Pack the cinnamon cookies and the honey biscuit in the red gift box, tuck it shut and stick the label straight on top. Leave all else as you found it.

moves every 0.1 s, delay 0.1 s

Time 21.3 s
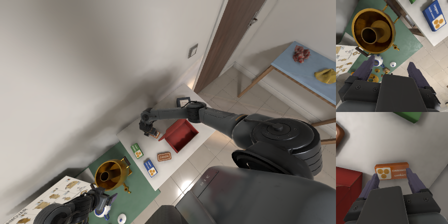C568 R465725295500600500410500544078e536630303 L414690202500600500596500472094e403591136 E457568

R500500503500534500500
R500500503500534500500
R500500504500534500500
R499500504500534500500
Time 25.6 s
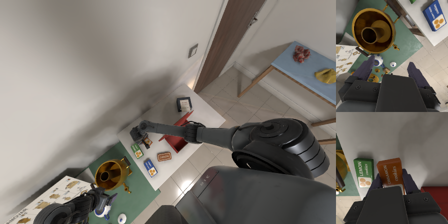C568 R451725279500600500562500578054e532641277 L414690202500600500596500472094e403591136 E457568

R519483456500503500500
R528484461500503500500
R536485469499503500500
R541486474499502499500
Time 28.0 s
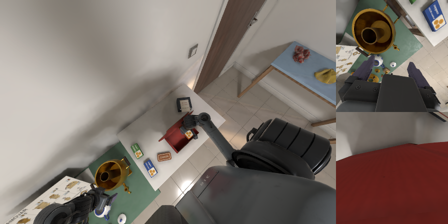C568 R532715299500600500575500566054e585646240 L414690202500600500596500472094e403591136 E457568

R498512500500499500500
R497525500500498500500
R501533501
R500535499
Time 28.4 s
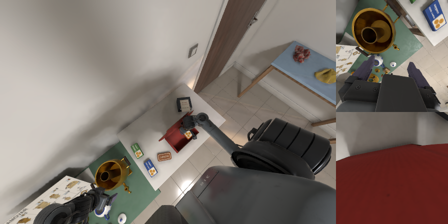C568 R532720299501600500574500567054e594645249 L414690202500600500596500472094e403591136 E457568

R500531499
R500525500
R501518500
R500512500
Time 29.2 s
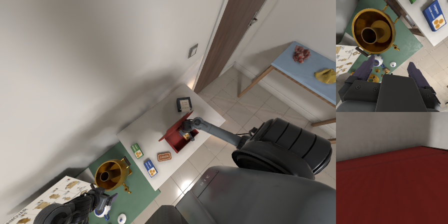C568 R532738299500600500574500567054e600642262 L414690202500600500596500472094e403591136 E457568

hold
hold
hold
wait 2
R500479499
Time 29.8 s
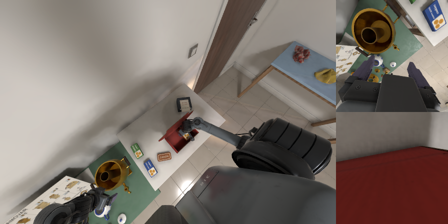C568 R532738299500600500574500567066e600642262 L414690202500600500596500472094e403591136 E457568

R498459498500501500500
R494459493500509500500
R489468486500518500511
R484480479500525499500
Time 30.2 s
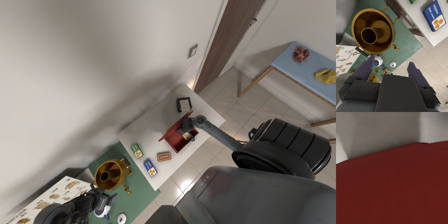C568 R529721295499600500583500556066e595644247 L414690202500600500596500472094e403591136 E457568

R480489476500531499500
R478492474500533500500
R478492474500532500500
R479492474500532500500
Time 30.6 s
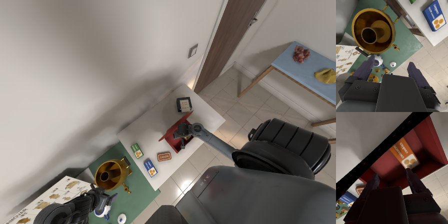C568 R521717285500600500599500517077e594644242 L414690202500600500596500472094e403591136 E457568

R479493473500533500500
R478495473500533501500
R478497473500532501500
R478500473500532500500
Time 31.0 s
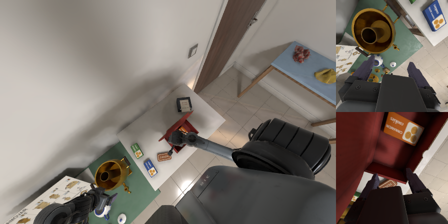C568 R512715273500600500594500466077e596643245 L414690202500600500596500472094e403591136 E457568

R478503473500533500500
R478506474500533500500
R479510475500532500500
R479513475500532501500
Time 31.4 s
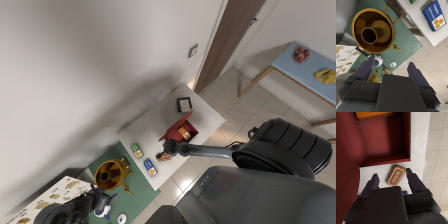C568 R502717261501600500566500425077e592646253 L414690202500600500596500472094e403591136 E457568

R480516477500532501500
R483522480500529500500
R486526484500523500500
R492517491500513500500
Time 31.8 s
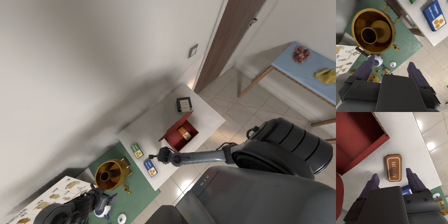C568 R494725252501600500525500403077e582648253 L414690202500600500596500472094e403591136 E457568

hold
R501500501
R501500500
hold
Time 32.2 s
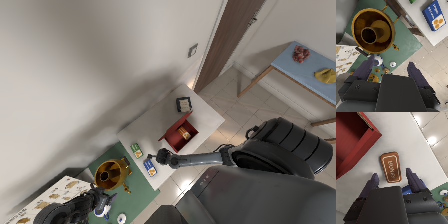C568 R493728250501600500518500402077e578649251 L414690202500600500596500472094e403591136 E457568

hold
R500509500500501500500
R499517500500501500496
R499519499e493500487
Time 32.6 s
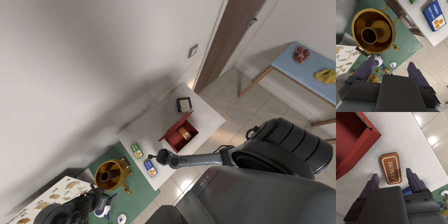C568 R493731250501600500517500402077e578649250 L414690202500600500596500472094e403591136 E457568

R500517500
R501514500
R500510501500500501496
hold
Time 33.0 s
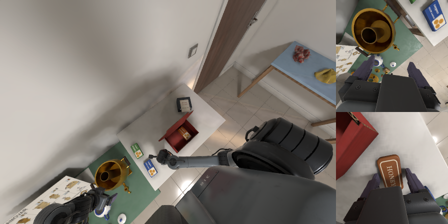C568 R493738250500600500517500402070e575649246 L414690202500600500596500472094e403591136 E457568

R500501500500500500496
hold
R500500500500500500496
hold
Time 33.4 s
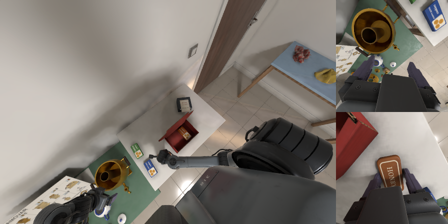C568 R493739250500600500517500402062e575649245 L414690202500600500596500472094e403591136 E457568

R500500500500500500496
hold
R500499500500500500496
hold
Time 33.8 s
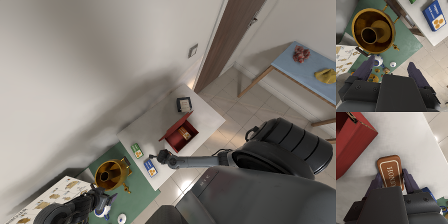C568 R493739250500600500517500402056e575649245 L414690202500600500596500472094e403591136 E457568

R500500500500500500496
hold
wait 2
R499479501500496500500
R499461502500490500500
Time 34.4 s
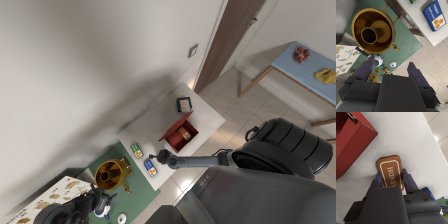C568 R493738250500600500518500402056e575649245 L414690202500600500596500472094e403591136 E457568

R500464505500482500500
R500474507500476499500
R501478507500474499500
R503479508500474500500
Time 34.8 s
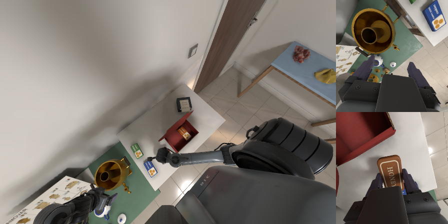C568 R492723252500600500546500411056e579649253 L414690202500600500596500472094e403591136 E457568

R507481510500474500500
R511483511500474500500
R513486511500474500500
R516489512500474499500
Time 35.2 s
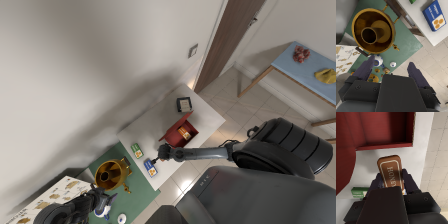C568 R497714257500600500581501441056e587647256 L414690202500600500596500472094e403591136 E457568

R517491513500474499500
R518494514500474500500
R519497515500474500500
R518498516500474500500
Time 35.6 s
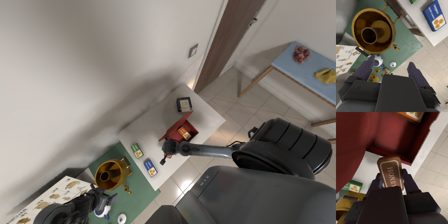C568 R505711264500600500598500479056e594645252 L414690202500600500596500472094e403591136 E457568

R517500516500474500500
R517502517500474500500
R517503518500474499500
R515503519500474499500
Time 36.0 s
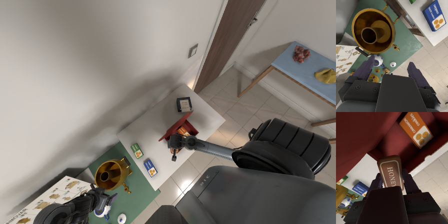C568 R512711270500600500599500514056e597643247 L414690202500600500596500472094e403591136 E457568

R513504520500474500500
R513506520500474500500
R512506520501475500500e493502497
R510505520501476500500e492503500
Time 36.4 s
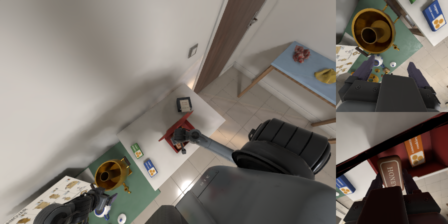C568 R518714279500600500585500552056e596643241 L414690202500600500596500472094e403591136 E457568

R506503513500485500500e493502499
hold
hold
hold
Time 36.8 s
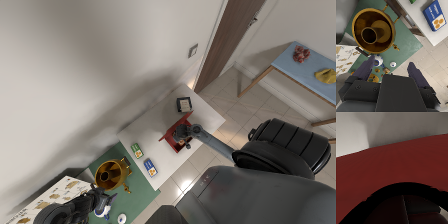C568 R520715284500600500574500567056e594644241 L414690202500600500596500472094e403591136 E457568

R500512500
R499525500
R499532501
R500535501
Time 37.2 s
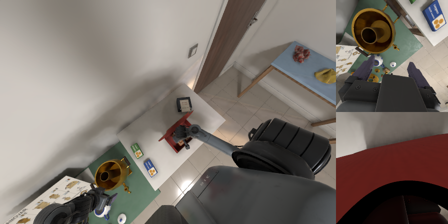C568 R520722284500600500575500567056e596644247 L414690202500600500596500472094e403591136 E457568

R500531500
R500524500
R500517500
R500511500
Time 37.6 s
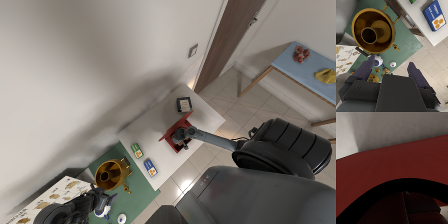C568 R520735284500600500575500567056e597644257 L414690202500600500596500472094e403591136 E457568

R501506500
R500503500500500500510
hold
hold
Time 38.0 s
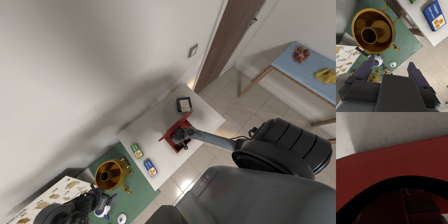C568 R520738284500600500575500567056e596644259 L414690202500600500596500472094e403591136 E457568

hold
hold
hold
R500479500 L514502519507503496460
R500458500500499501468 L527504538513507491460
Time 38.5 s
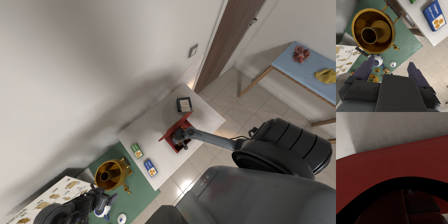C568 R520736284500600500575500567066e596644259 L415690203501600501596499471094e403591136 E457568

R504457503500491507500 L533505544515508490460
R506464507501482513500e519490481 L532505543516508490500
R508474508502476517500 L533504543516508490500
R508481509502474519500 L532503544516508490468
